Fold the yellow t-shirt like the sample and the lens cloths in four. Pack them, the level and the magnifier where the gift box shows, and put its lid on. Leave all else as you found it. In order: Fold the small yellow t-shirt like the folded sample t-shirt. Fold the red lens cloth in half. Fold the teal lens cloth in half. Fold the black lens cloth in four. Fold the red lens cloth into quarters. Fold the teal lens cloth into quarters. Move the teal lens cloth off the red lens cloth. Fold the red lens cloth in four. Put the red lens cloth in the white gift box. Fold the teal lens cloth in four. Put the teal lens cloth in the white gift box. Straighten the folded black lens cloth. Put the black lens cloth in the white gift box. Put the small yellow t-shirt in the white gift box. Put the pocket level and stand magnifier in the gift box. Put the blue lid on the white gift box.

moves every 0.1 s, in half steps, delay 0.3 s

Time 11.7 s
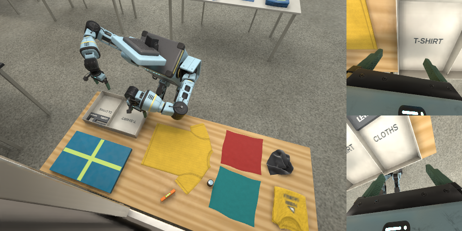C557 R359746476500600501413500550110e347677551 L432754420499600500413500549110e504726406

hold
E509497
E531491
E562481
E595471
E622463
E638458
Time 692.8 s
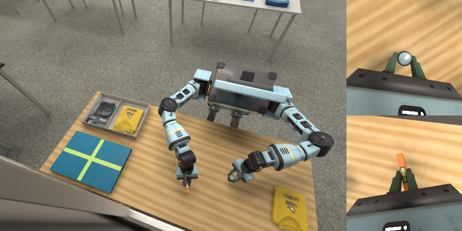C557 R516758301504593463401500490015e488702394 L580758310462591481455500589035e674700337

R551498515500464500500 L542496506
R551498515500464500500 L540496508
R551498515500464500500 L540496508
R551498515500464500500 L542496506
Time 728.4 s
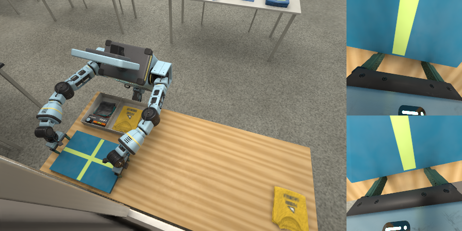C557 R304783368504600498469500405099e308722445 L414782329496600501531500595099e461722391

hold
hold
hold
R500494500 L501496502
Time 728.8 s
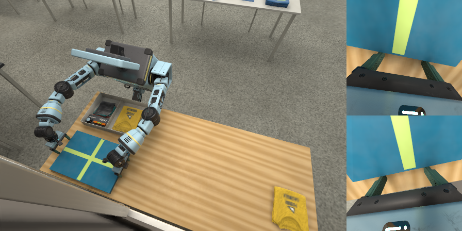C557 R304782368504600498469500405099e308721445 L414781329496600501531500595099e462721391

R491484503 L510486499
R489462504 L511462496
R492446503499502498500 L507446496500498500504
R500452500499512498500 L499452498501488502500
R504472499501524496504 L494474502501476504500
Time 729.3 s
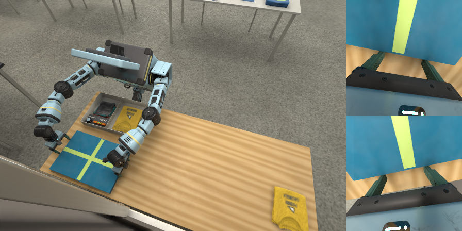C557 R302780368505600498469500405099e307719446 L415779329495600502532500595099e463719391

R507486496501532496500 L494486500501468504500
R509490495501536496500 L492490501503464503500
R507492496500536494500 L492492501503462503500
R505490496500536494500 L490492501503462503500
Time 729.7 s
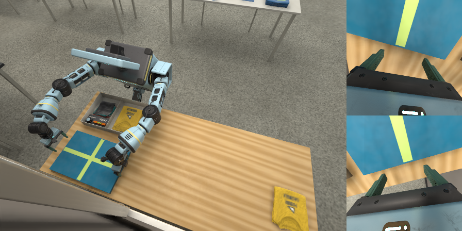C557 R303771368507600497457500410103e307716446 L415770329493600501520500598103e464716391

R507492496501536496500 L492492501501464504500e506490500
R507492496501536496500 L492492501502464506504e506486498
R507492496500538494500e496490506 L494492500502464506500
R507492496500536494504 L491490499501464504500
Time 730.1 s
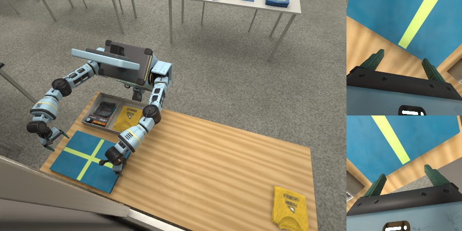C557 R304769367509599495434502425103e306715447 L413768329490599502491498600103e464714391

R507492496500536494500 L489492499503464503500
R508494493500536494500 L490496501504464505500
R510500492502536493500 L488502502506464504500
R514504491504536492500 L485504501506464504500
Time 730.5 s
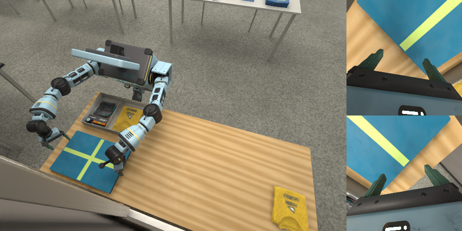C557 R306768366511599492418505443107e306714447 L412766329487599500468496595107e465713391

R514506491504536492500 L481506500506464504500
R514506491504536492500 L483506499508464504500
R514506491504536492500 L484506501508464504500
R513506489504534492500e509498497 L484506501505464503500
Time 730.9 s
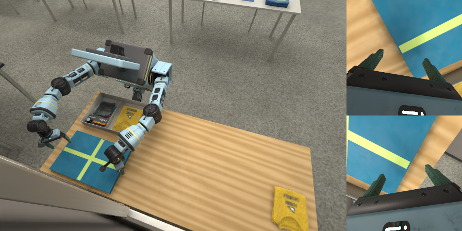C557 R308767364513599490406510468107e306714447 L409766330483599500443491582107e465713391

R515506489502534493500 L484506501505464503500
R514504491502536493500 L483506499506466504503
R512506492504536492500 L483506499506464504500
R511510490504534492500 L484508501506466504500
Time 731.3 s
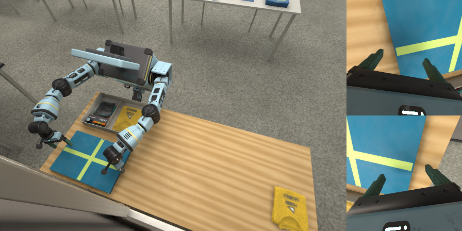C557 R311769362516598488401516496107e308715446 L405767330481598500423485562107e462715391

R514526491503524495500 L486524502505476503500e494508500
R511540494501514497500 L490540501503486501500e494514500
R506542498 L492542501e496520499
R504534499 L496534501e497518497
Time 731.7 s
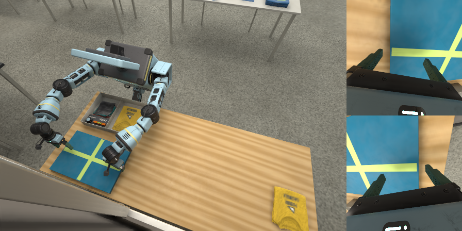C557 R314771360518597486405521525107e309717445 L401769330477597499409479536110e461716391

R502520499500500500500 L498520501e498508501
hold
R500500500 L500500500
hold
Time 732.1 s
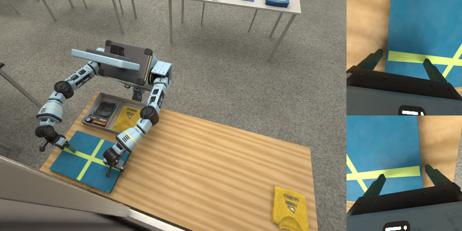C557 R315779359518597485407521529107e309720445 L400777330477597499408479533110e460719391

L502500499
hold
hold
L503498501
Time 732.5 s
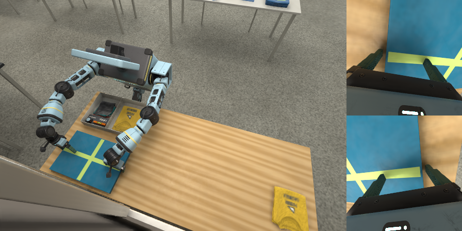C557 R316779359518597485407521529107e309720444 L400778330477597499408479533110e460719391

hold
hold
hold
R504500499 L494500502
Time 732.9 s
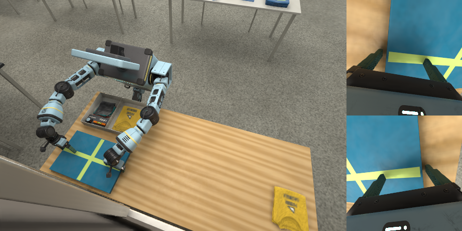C557 R316779359518597485407521529107e309720444 L400778330477597498408479533110e460719391

R509500497 L491500503
R511500496 L491500503
R509500497 L491500503
R508500497 L492500503
